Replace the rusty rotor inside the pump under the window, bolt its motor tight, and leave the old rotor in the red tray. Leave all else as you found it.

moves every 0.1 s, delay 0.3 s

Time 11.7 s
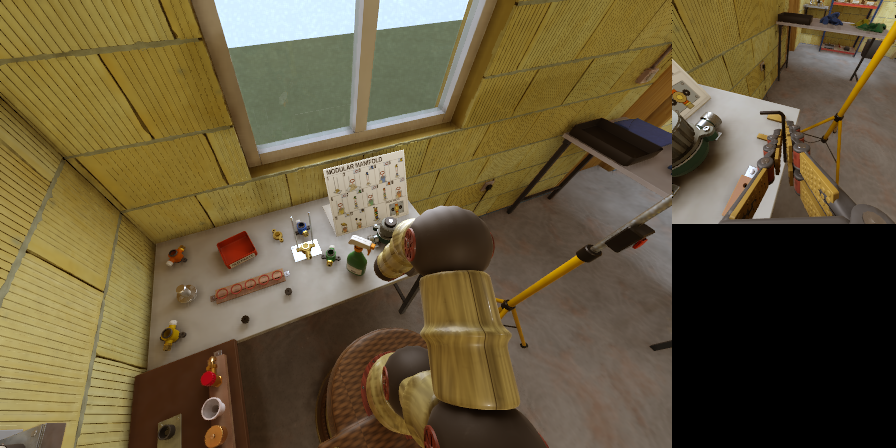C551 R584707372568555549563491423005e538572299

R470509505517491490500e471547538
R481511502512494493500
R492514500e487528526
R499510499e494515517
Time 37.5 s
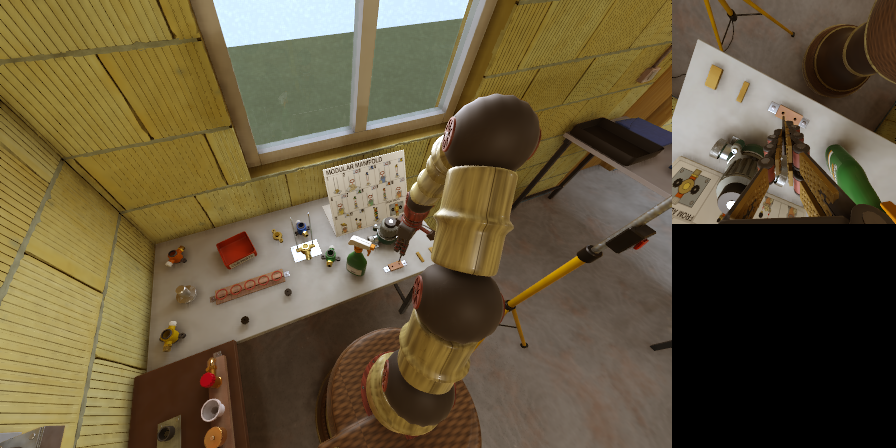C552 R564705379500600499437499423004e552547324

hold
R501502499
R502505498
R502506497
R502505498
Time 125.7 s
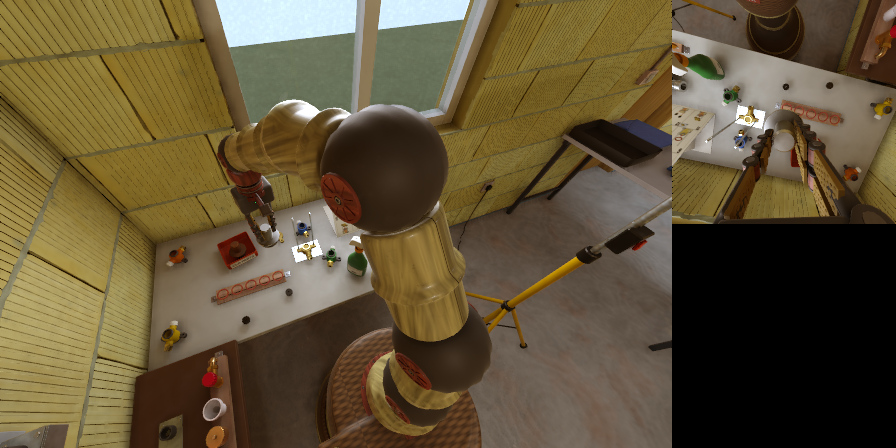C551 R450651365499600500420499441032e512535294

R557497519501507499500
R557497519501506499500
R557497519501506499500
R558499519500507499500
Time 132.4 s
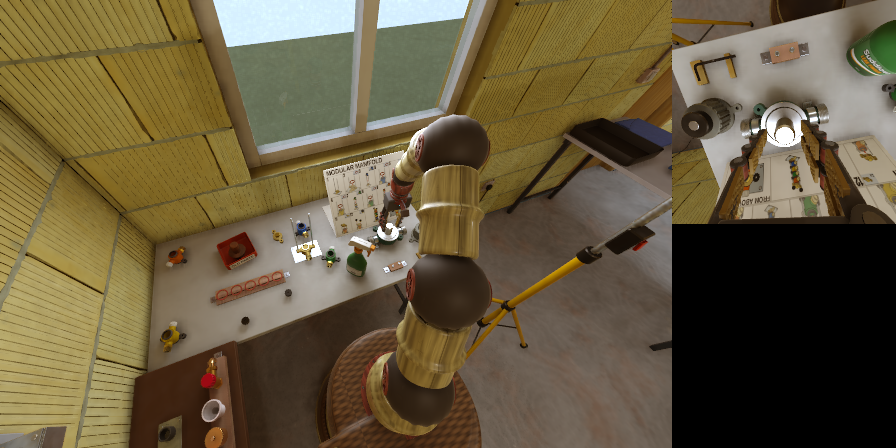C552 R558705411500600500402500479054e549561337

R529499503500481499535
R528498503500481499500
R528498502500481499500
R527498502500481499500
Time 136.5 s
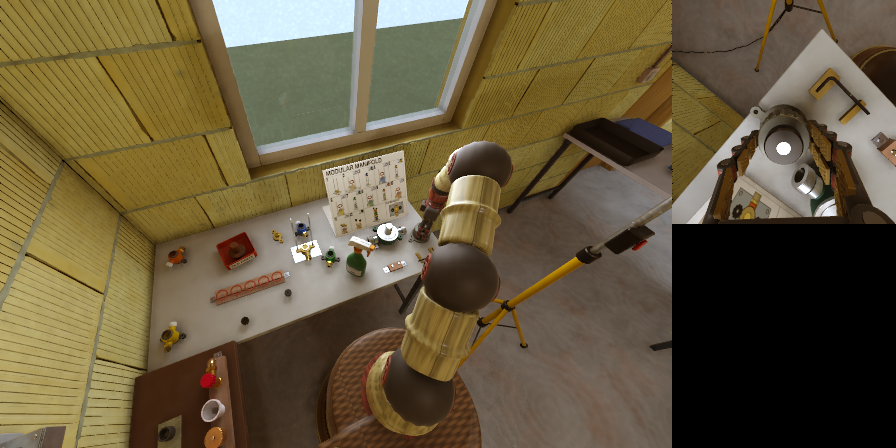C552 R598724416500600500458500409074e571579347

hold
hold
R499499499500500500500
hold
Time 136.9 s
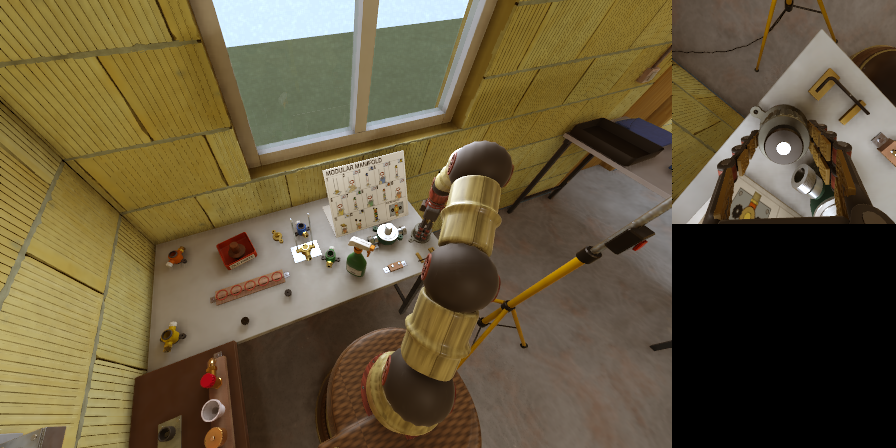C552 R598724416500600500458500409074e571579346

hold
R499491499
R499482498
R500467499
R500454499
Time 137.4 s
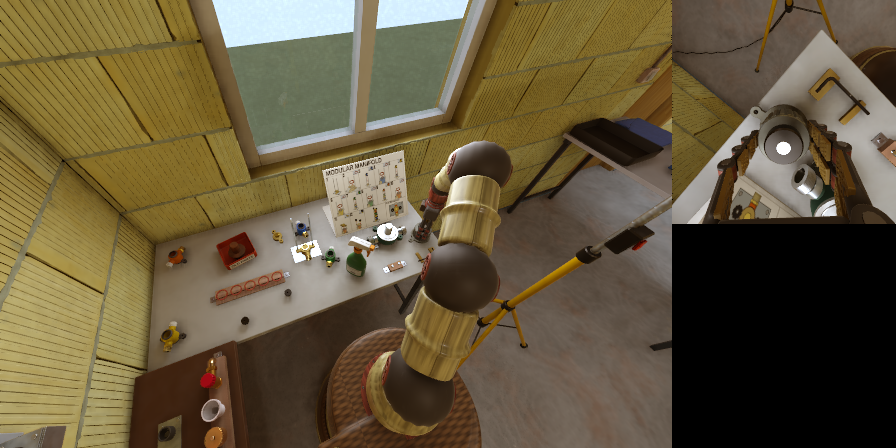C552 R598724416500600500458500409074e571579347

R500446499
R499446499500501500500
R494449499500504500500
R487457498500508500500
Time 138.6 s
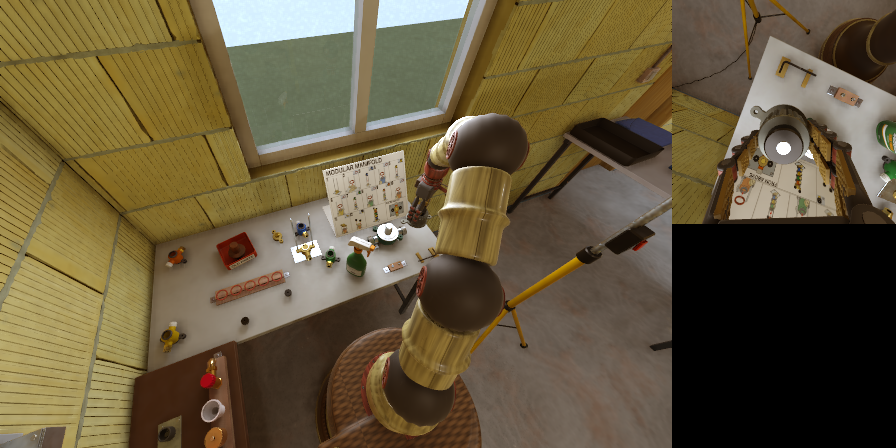C552 R582693413500600499427500431074e559558333

R470495494500519500500
R471495495500519501500
R471497496500519501500
R473498496500518501500
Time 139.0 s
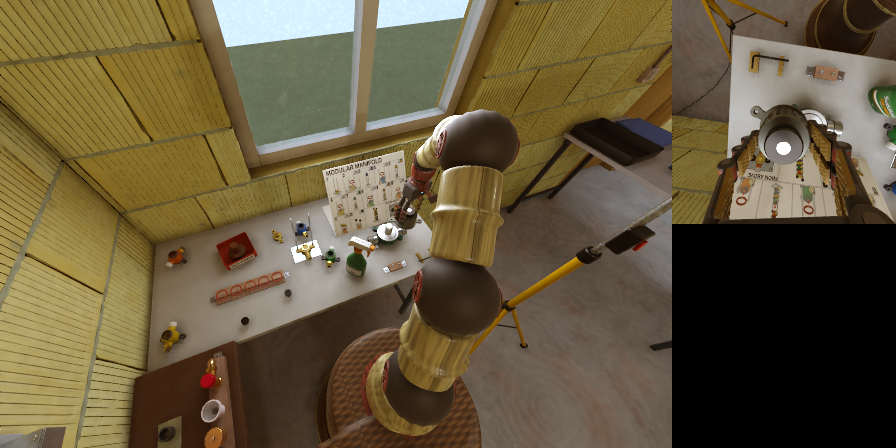C552 R572693412500600500413501450074e555556332

R478501496500515500500
R485503496500510500500
R492502497500505500500
R496498498
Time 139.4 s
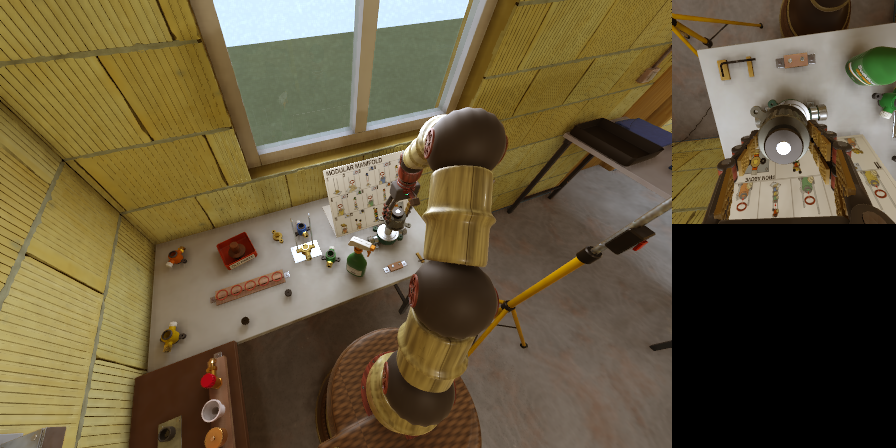C552 R560694411500600500403500477074e549555331

hold
hold
hold
R500500499
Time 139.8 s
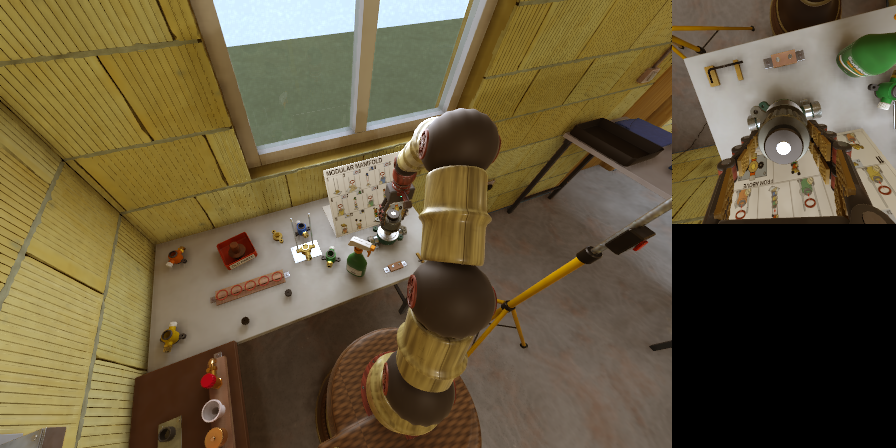C552 R558696410500600500402500481074e548556332

R500506499
R500512499
R499514499
R499515498
R499515498
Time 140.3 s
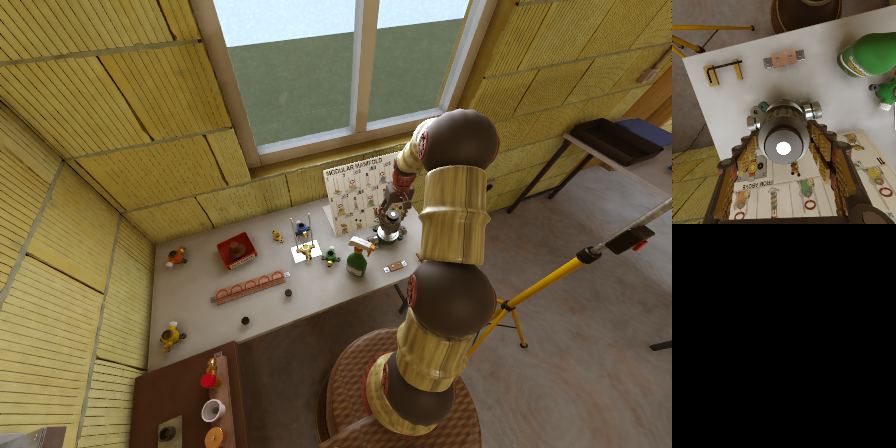C552 R558697410500600500402500481074e548557333

R500511498
R500506498
R500502499
R499500499
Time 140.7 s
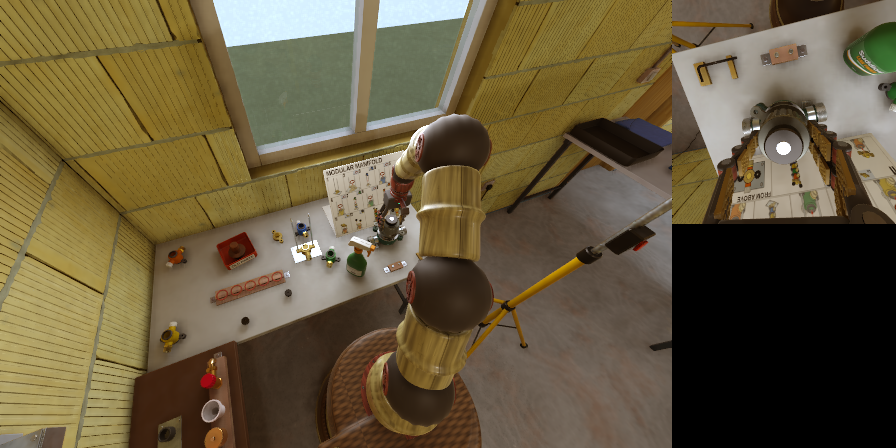C552 R558705410500600500402500481074e548561336

R499499499
hold
hold
hold
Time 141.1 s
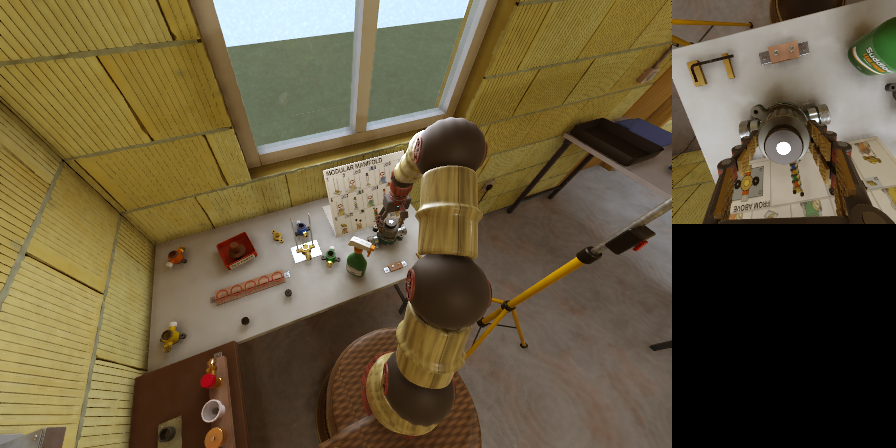C552 R558709410500600500402500481074e549563338

R500496498
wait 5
R499496499500499500500
hold
hold
hold
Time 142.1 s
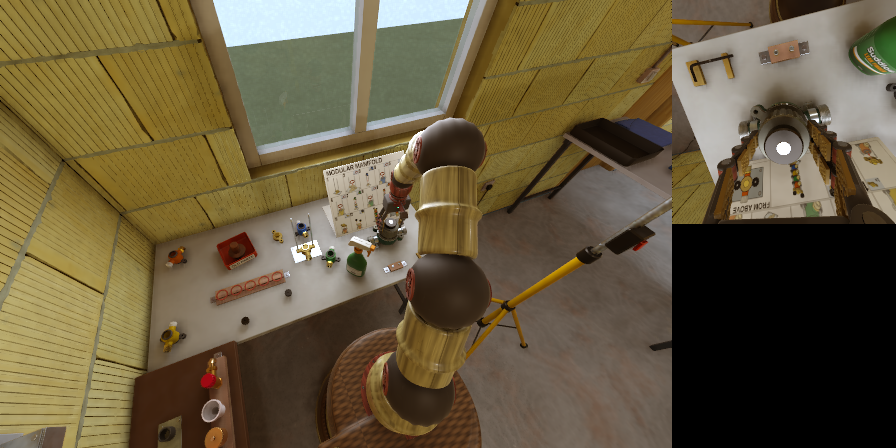C552 R558710410501600500402500481074e549563338

R499499499500500500530
hold
hold
hold
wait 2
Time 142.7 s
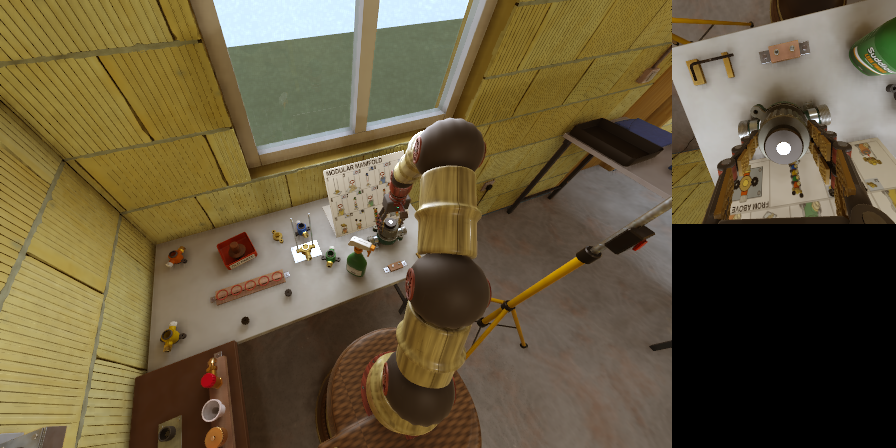C552 R558710411500600500402500480075e549563339

R500498498
hold
hold
hold
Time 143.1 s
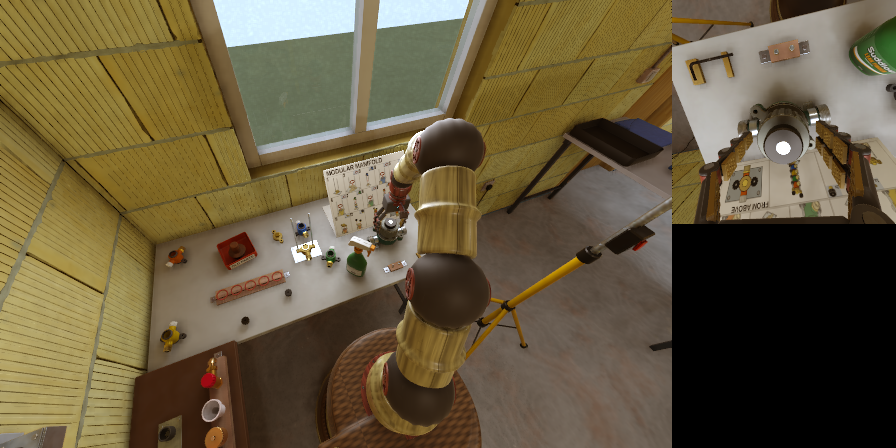C552 R558710411500600500402500480105e549563339

R499490498500500500460
R499480498500500500460
R500466498501500500460
R500459495500496500500
R499466481499480498460
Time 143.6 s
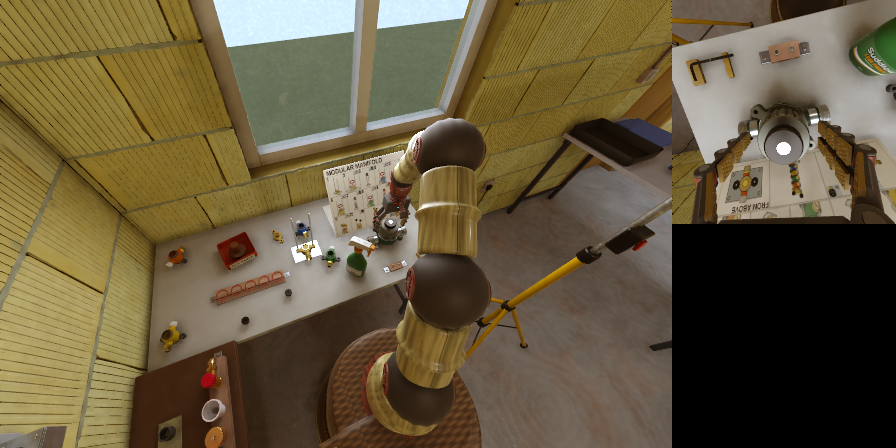C552 R558709410500600499402500480104e549563338

R498480467498463496460
R497493457497451496460
R497497455497448496460
R499500453497447496462
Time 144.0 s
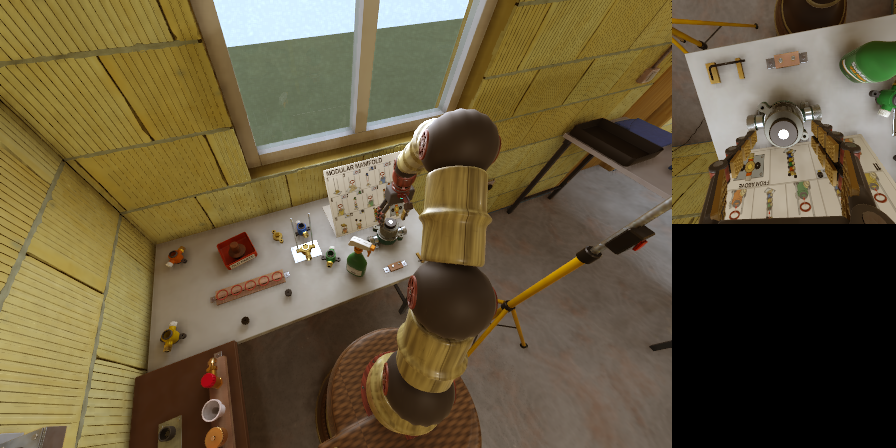C552 R558695408501600500405501470082e547555331

R500499453497448497500
R500500453497448498500
R500504457497451498500
R500516470497466499500
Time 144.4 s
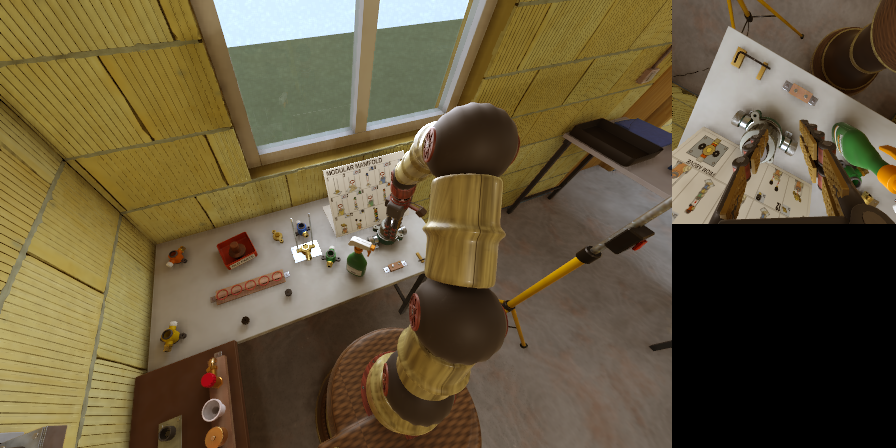C552 R557694391507600500447503415046e545547320

R500527486498484499500
R500534497499495500500
R500535500
R500534499
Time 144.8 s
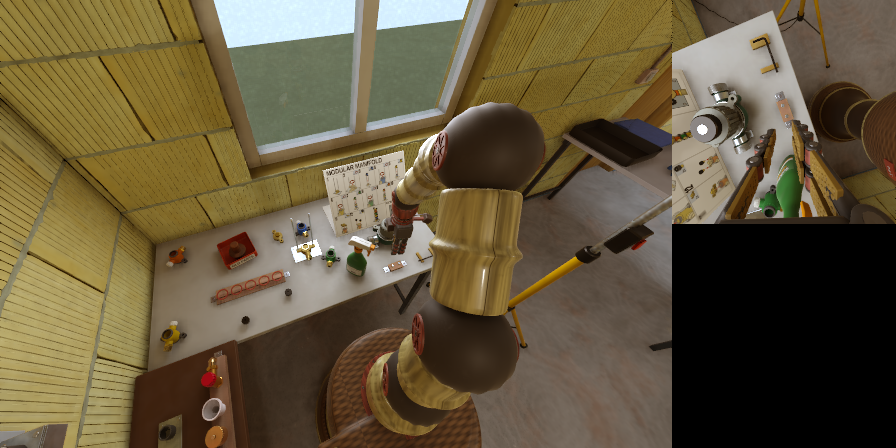C551 R557696376508600502509501400026e544543312

R500533497
R500527498e502519524
R500521499e501515519
R499511499e500509511
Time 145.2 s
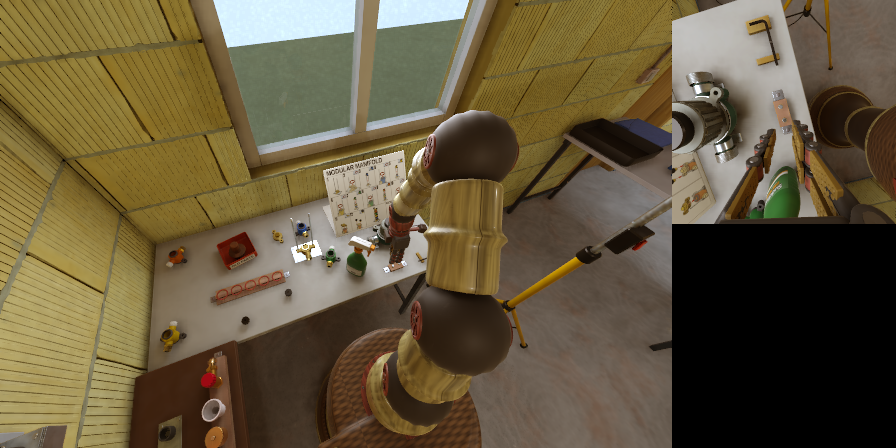C552 R557711374508600501513499401026e546551321

R499504498e499505505
Re499501502
hold
R500499499e499504499
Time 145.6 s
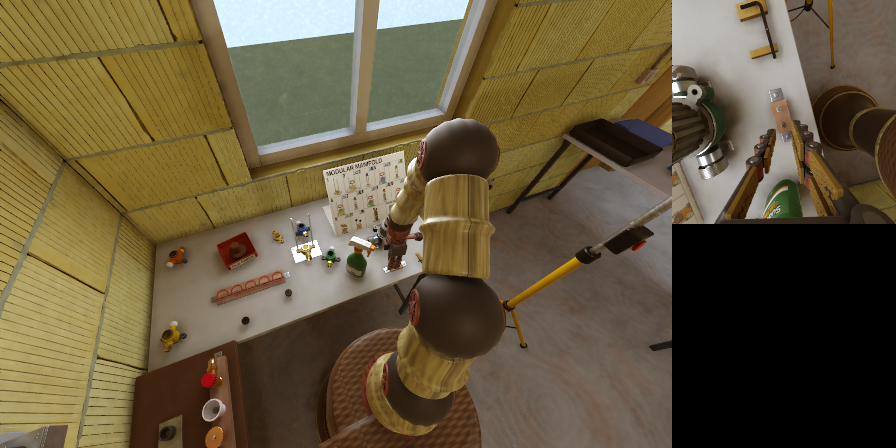C552 R557722374508600501513499401026e546557328

R501506499
R502512499
R502514500
R501512500
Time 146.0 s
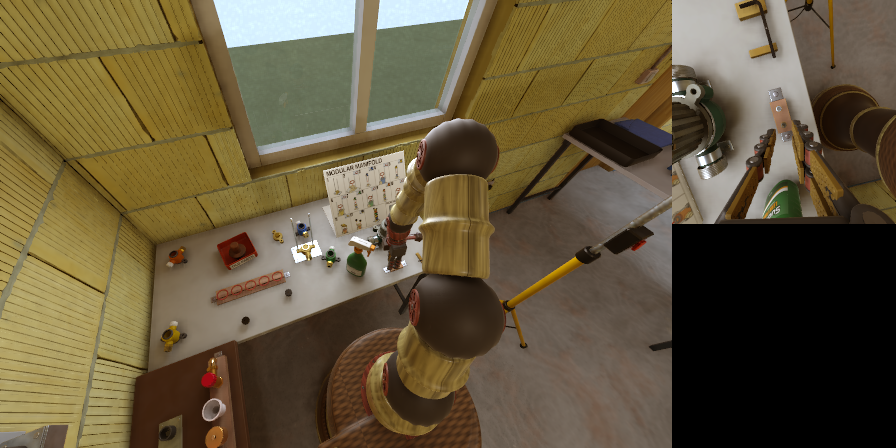C552 R557721374508600501513500401026e546557328

R500507498
hold
hold
R499499499500500500474
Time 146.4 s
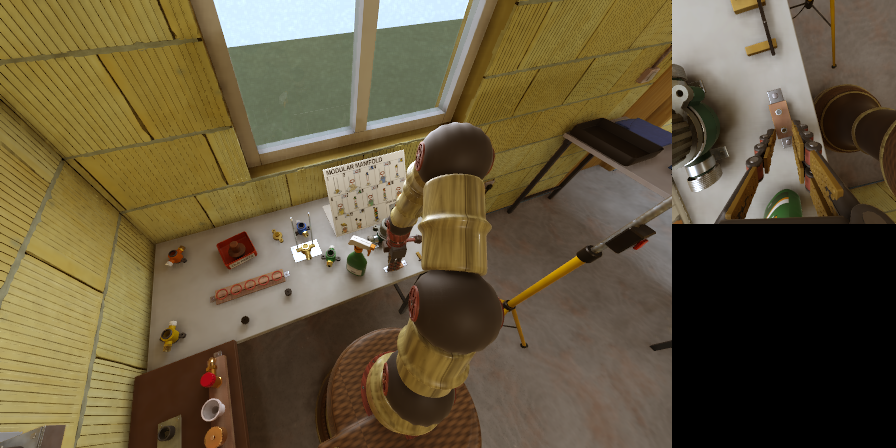C552 R558726374508600501513500401026e547561331

hold
hold
hold
hold
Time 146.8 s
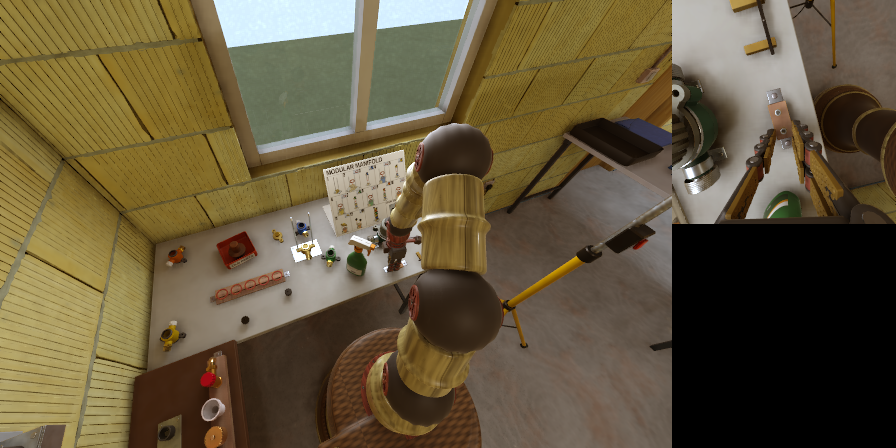C552 R558726374508600501513500401026e547561332

hold
hold
hold
hold
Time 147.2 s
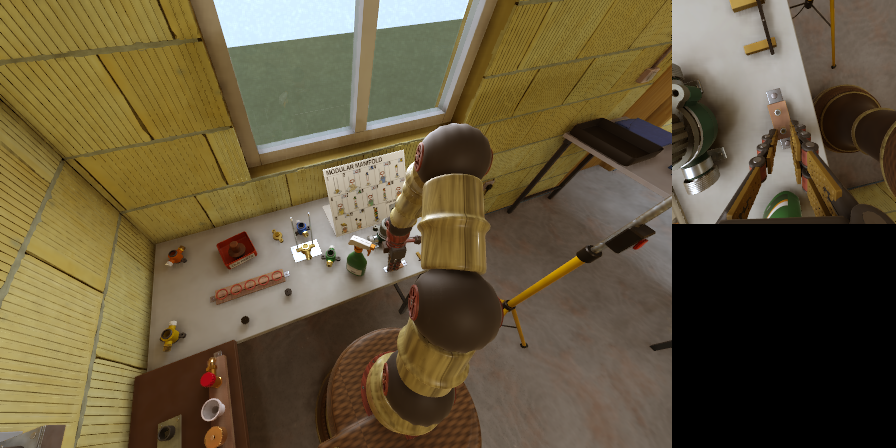C552 R558726374508600501513499401016e547561332

hold
hold
hold
hold
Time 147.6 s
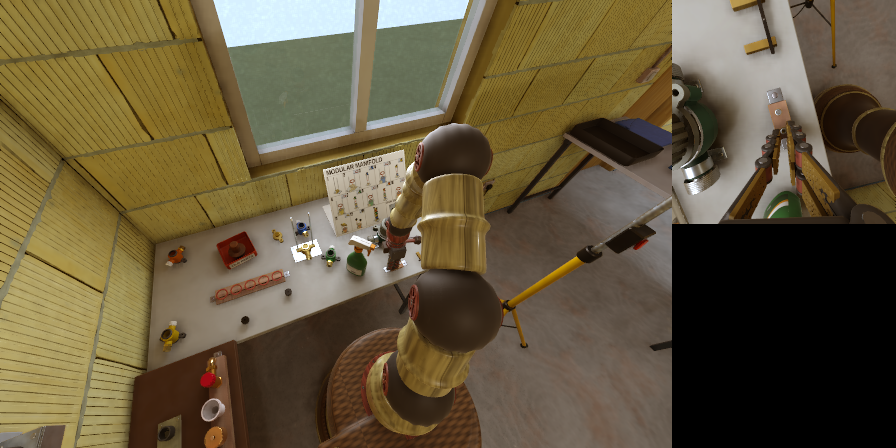C552 R558726374508600501513500401008e547561332

hold
R500494499
R500488499
R500482499
R500476498
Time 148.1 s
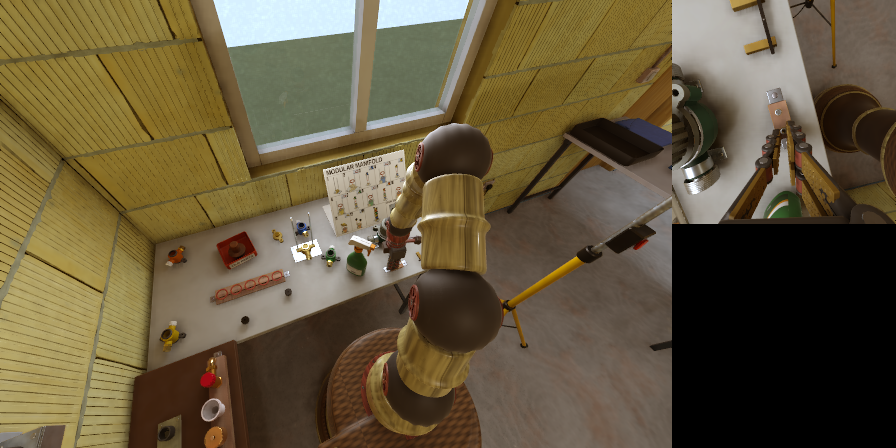C552 R558726374508600501513500401008e547561332

R499467498
R499458499
R499451499
R499449499
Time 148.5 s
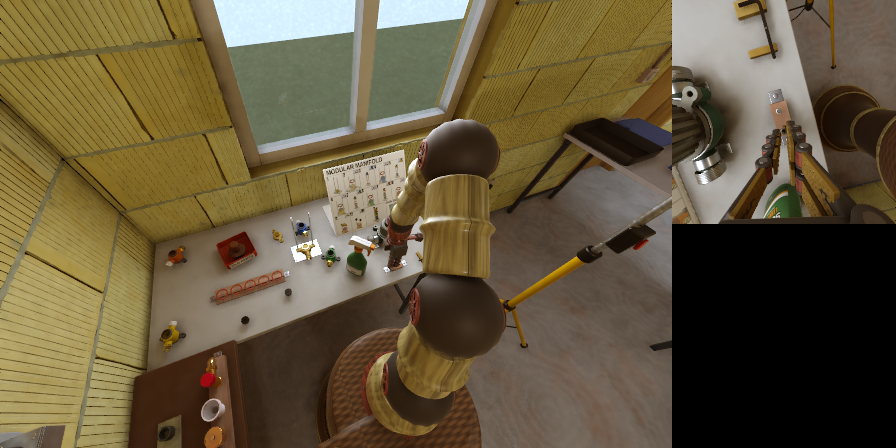C552 R558719374508600501513500401008e546554325

R498451504500502500500
R495457512500505500500
R489473526499510500500
R484488540499514500500
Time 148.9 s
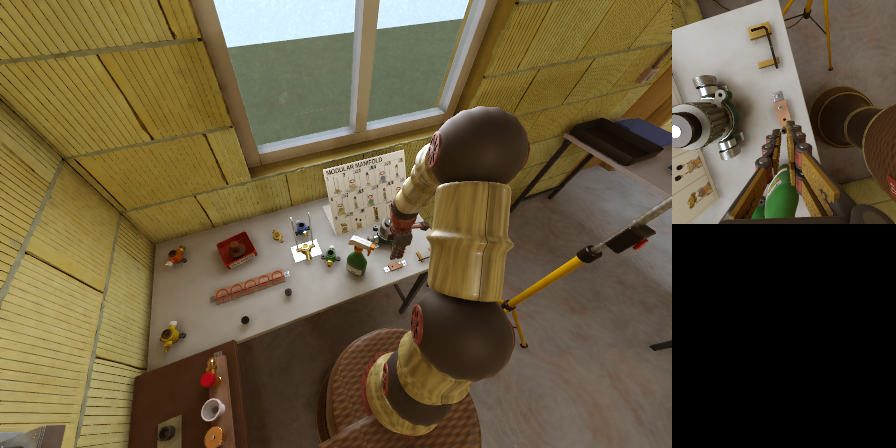C552 R558702374508600501513500401008e545546315

R481499548500517500500
R481500550501518500500
R481498547501518500500
R482497546501517500500
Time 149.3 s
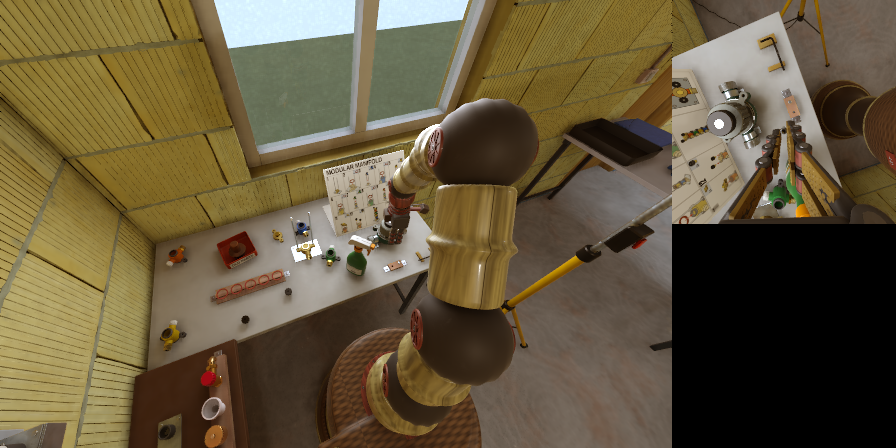C551 R554691385509600500501500400008e543543315

R482498545501517501500
R483500543501516501500
R488507531501512500500
R494515518501507500500
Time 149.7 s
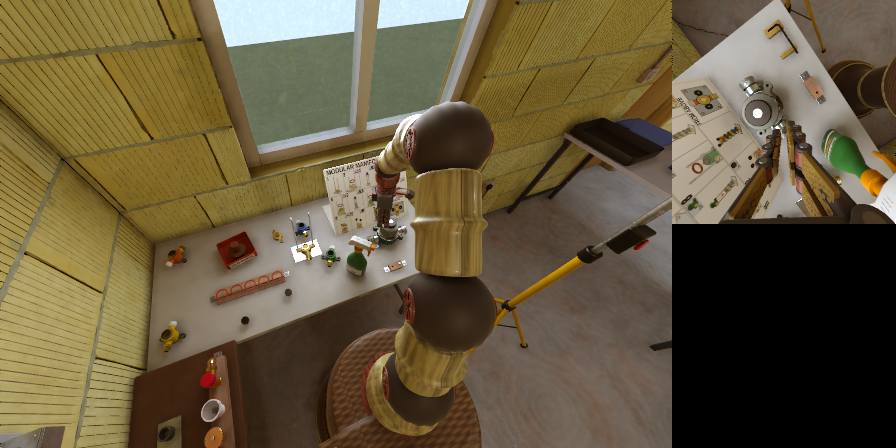C552 R546691404509600497476499403008e540551327

R500520505
R503521499
R503521497
R502521497
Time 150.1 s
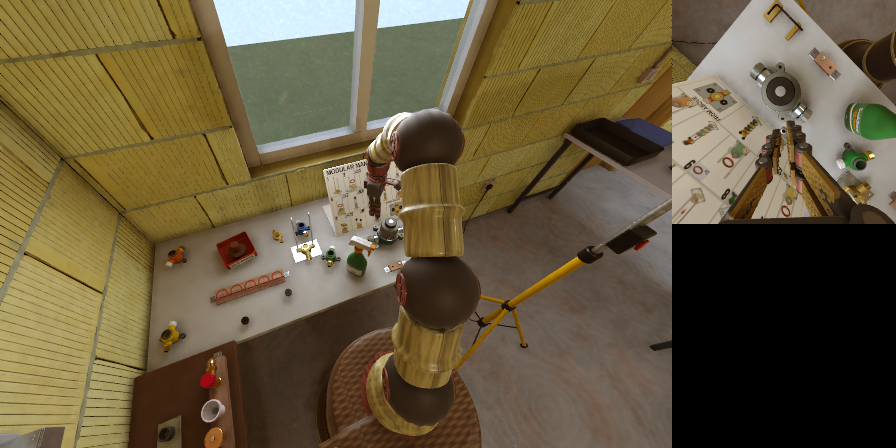C552 R542694417509600495459499409008e538559337

R502518498
R502515498
R501508498501500500500
R500503498
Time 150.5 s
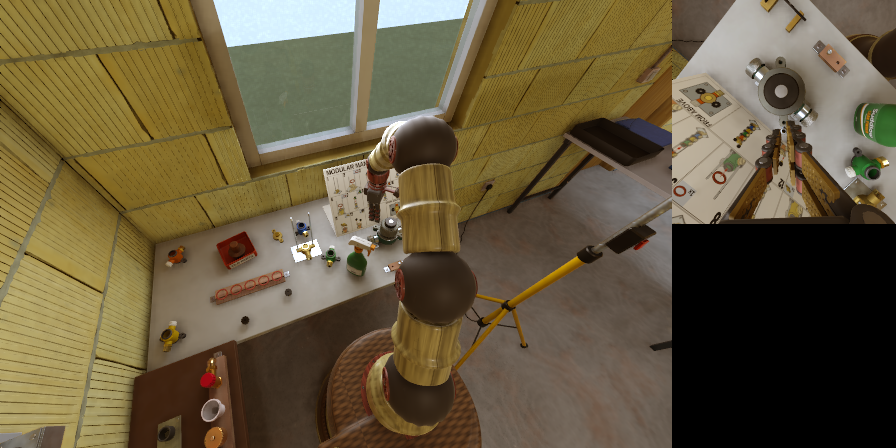C552 R543704418508600496459500409008e538564341

hold
hold
R499501499501500499500
R498504498
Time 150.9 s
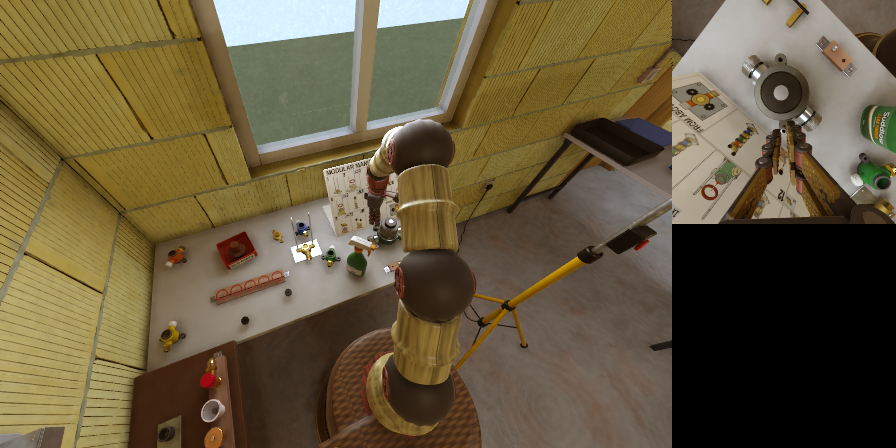C552 R543708417508600497459500409008e539566343

R498505498501500499500
R499503499
R500503499
R500503499
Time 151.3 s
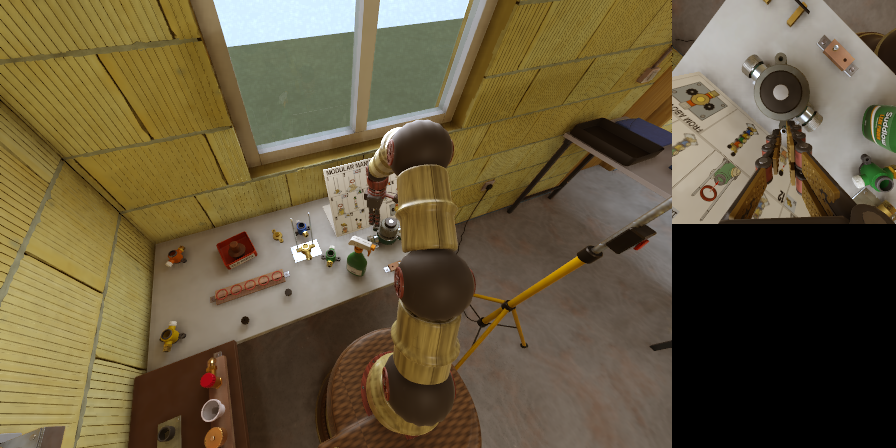C552 R543710417509600497459501409008e538566343

R500503499
R500503499
hold
hold
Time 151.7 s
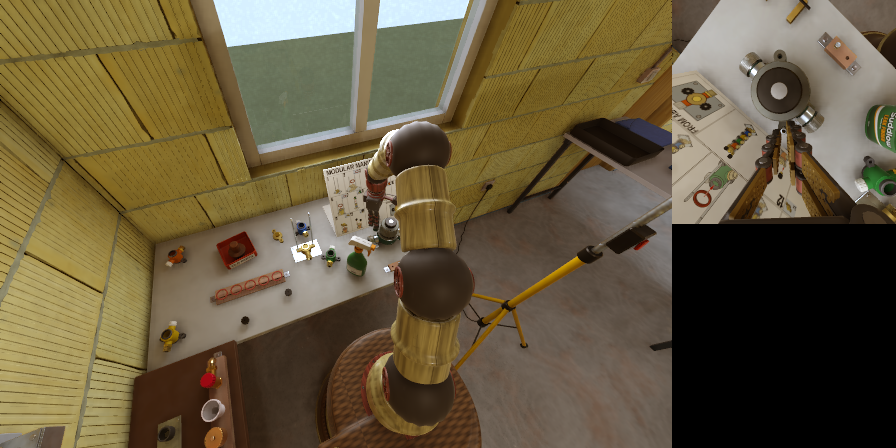C552 R543712417509600498459502409008e538567344

hold
R499498498500500500511
hold
hold
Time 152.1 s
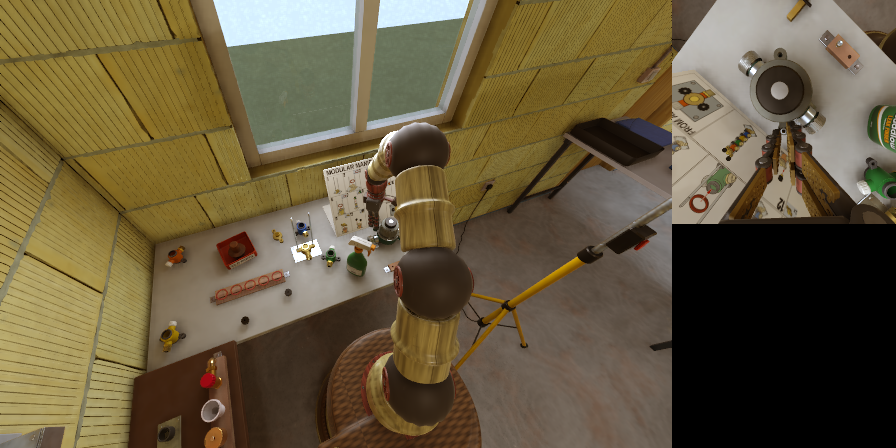C552 R543713417509600498459502409008e538568344

hold
hold
hold
hold
hold
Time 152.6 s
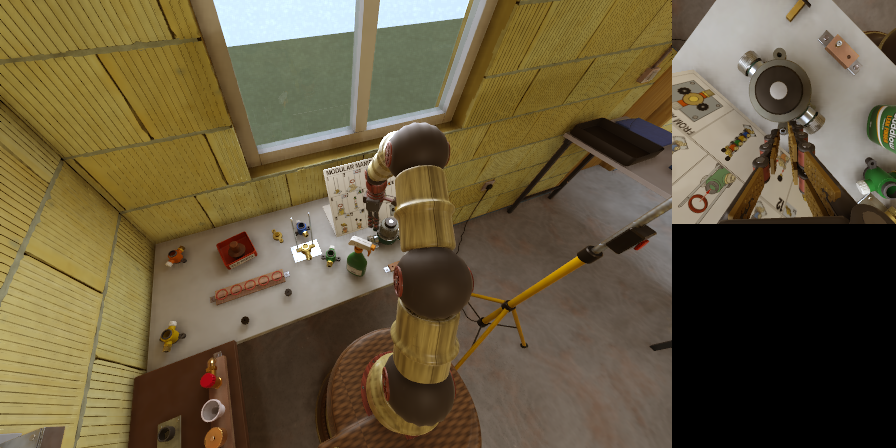C552 R543713417509600497459501409017e538568345

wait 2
R499489499501500500507
R498479500
R496465501
R495459498
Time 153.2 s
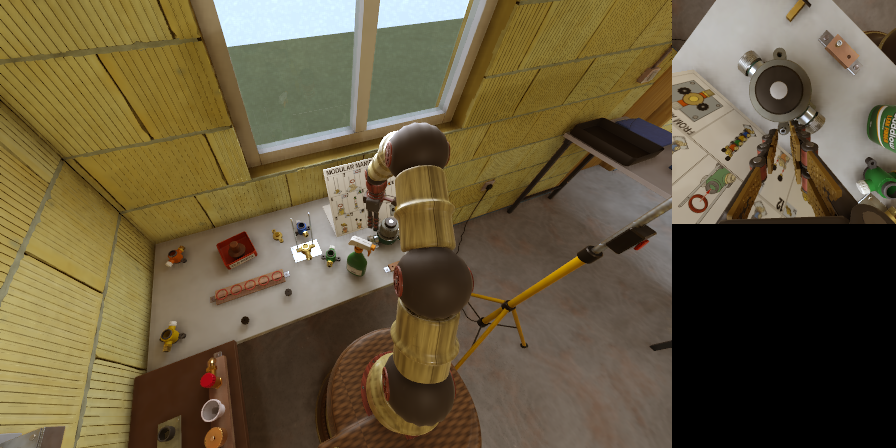C552 R543713417509600497459501409019e538568345

R501458491500500501500
R509466479500500502500
R520480467501500504500
R527492458501500505500
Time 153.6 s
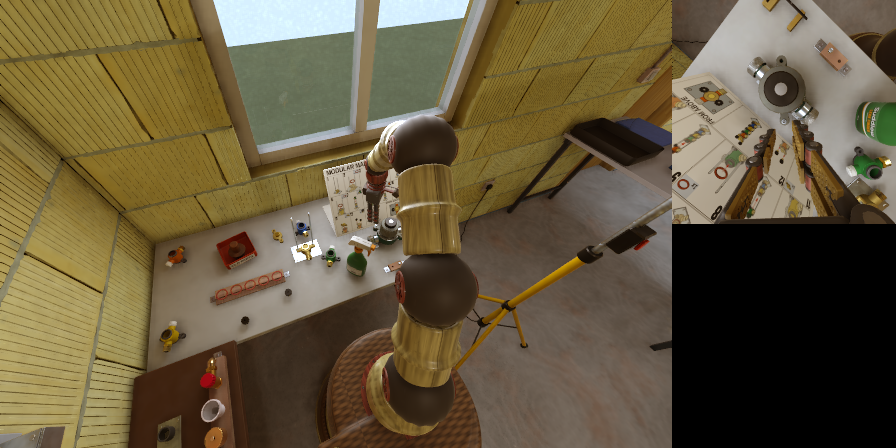C552 R542699417509600499459502409026e537562339

R531499454501500505500
R530499455501500505500
R529499454501500505500
R529499454501500505500
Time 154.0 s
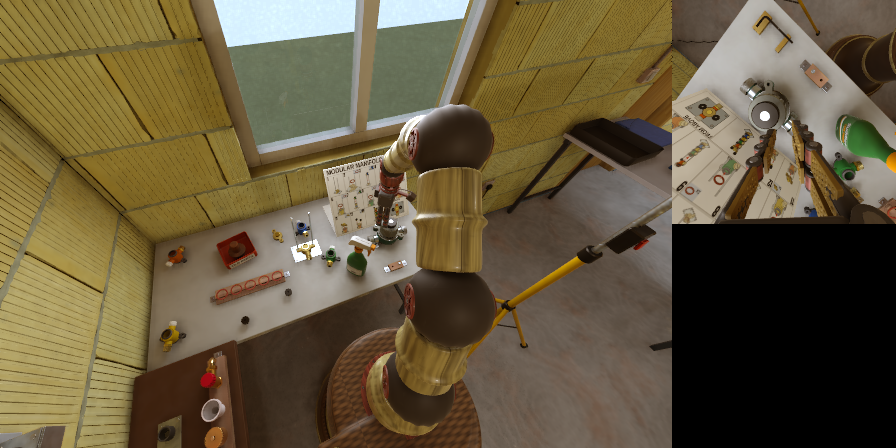C552 R550693404503600500459502409026e542552328

R529500454501500504500
R527503458501500504500
R518515471
R509527486500500501500
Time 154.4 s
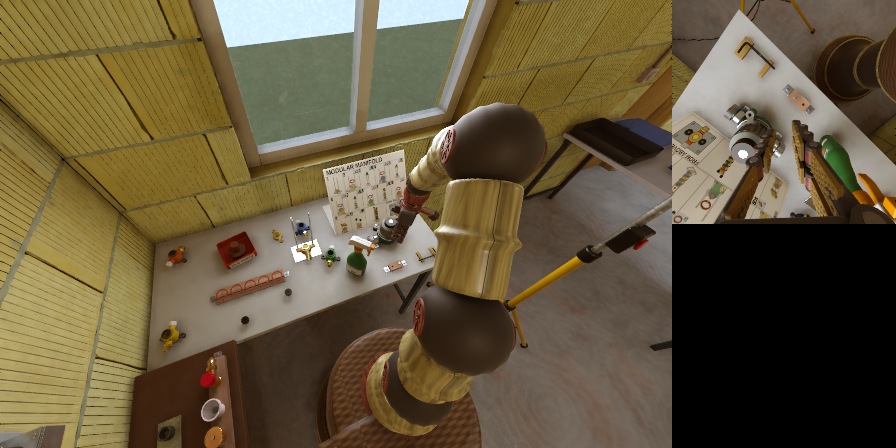C552 R562693386496600503459501409026e549546317

R502535496
R500535500
R499534499
R499533498
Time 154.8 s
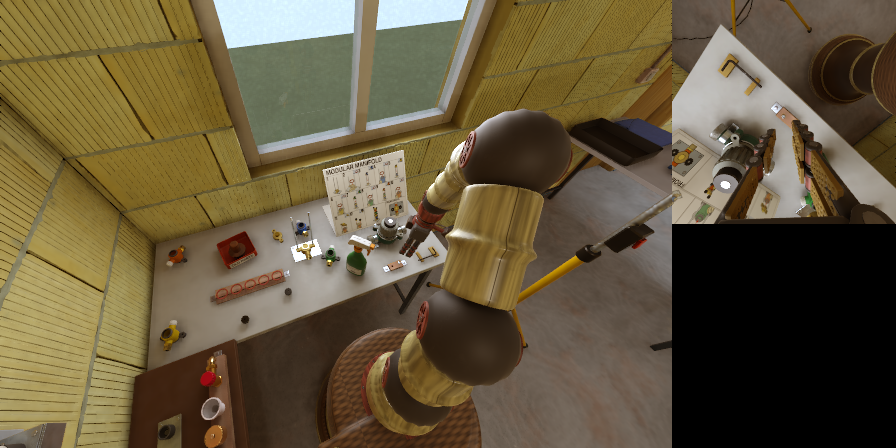C551 R568701377492600504459500409026e554546314

R500528498
R500521499
R500511499
hold
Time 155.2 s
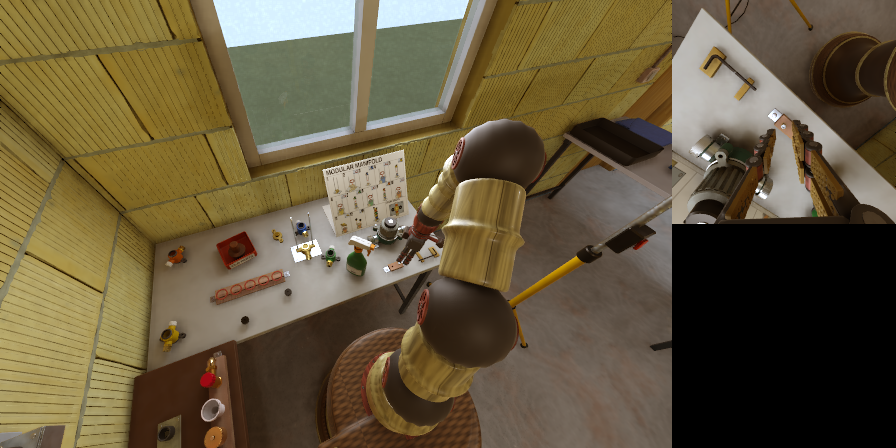C552 R568716376492600503459500409026e558554322

hold
hold
R499506500
R499513500
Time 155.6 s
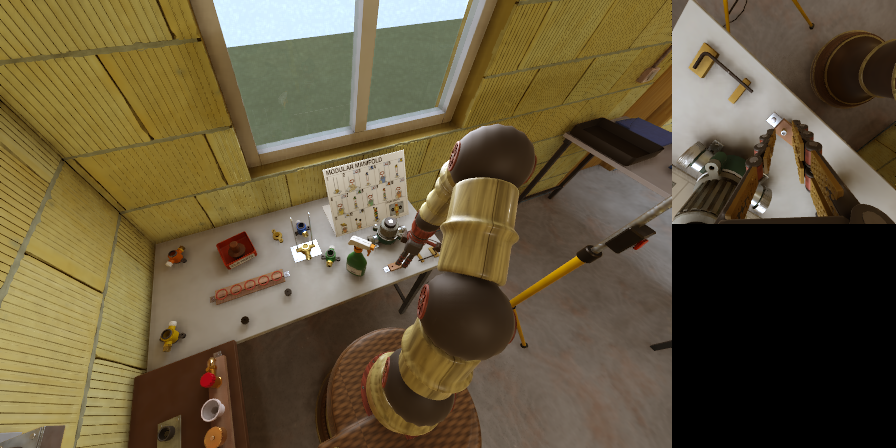C552 R568720376492600504459500409026e559558326

R498516499
R499512499
hold
R500501498
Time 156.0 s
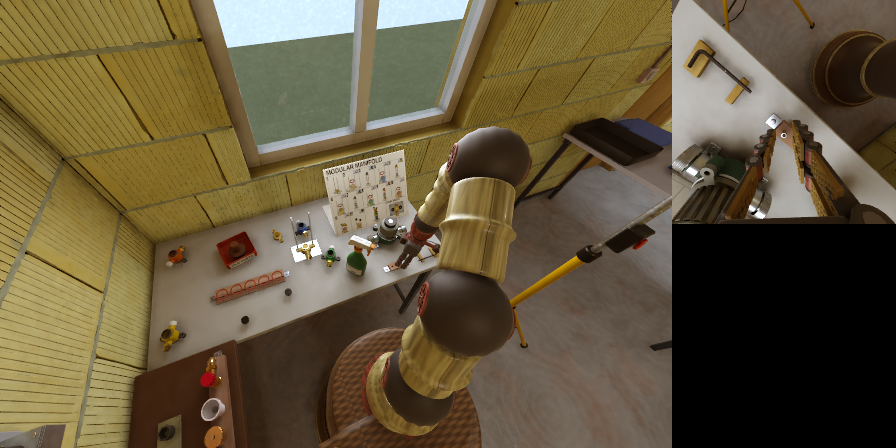C552 R568725376492600503459500409026e560561329

hold
R499499499
R499499499500500500474
hold
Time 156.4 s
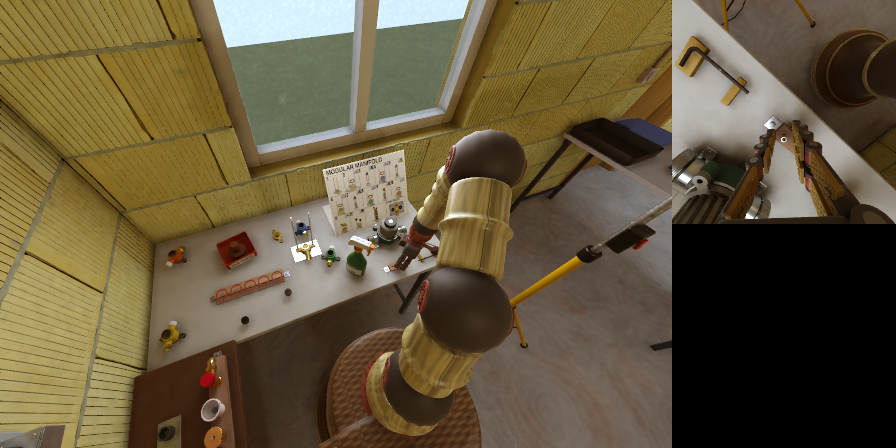C552 R568726376492600504459500409026e560563330

hold
hold
hold
hold
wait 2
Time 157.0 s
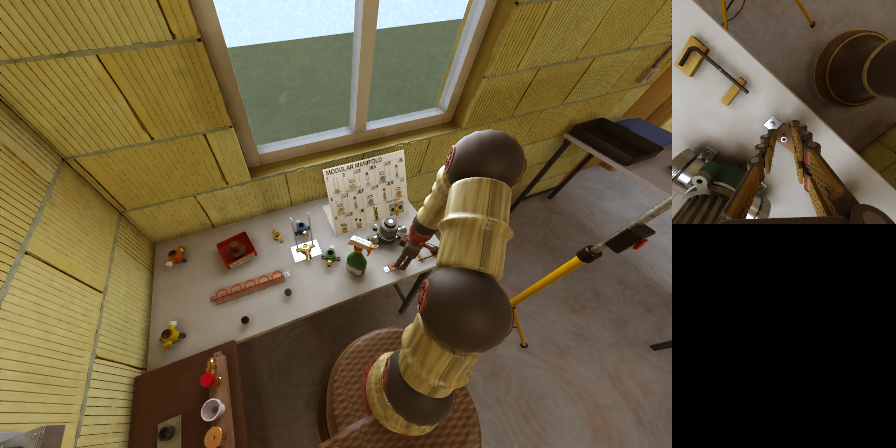C552 R568726376492600504459500409023e560563330

hold
hold
hold
hold
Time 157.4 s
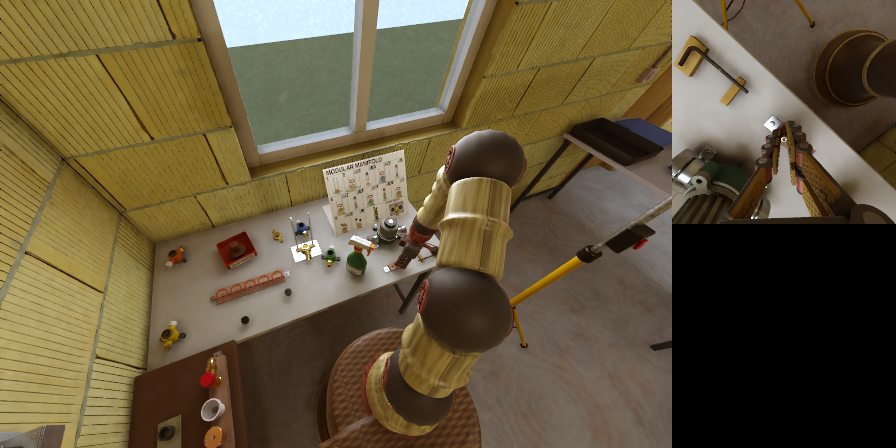C552 R568726376492600503459500409009e560563330

R500494499
R500488499
R500481499
R499476498
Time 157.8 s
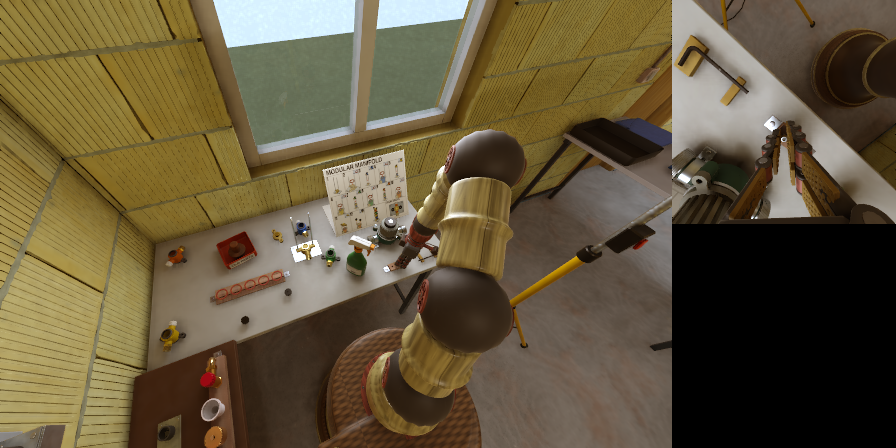C552 R568727376492600503459500409008e560563330

R499467498
R500459501
R502460512
R504470524
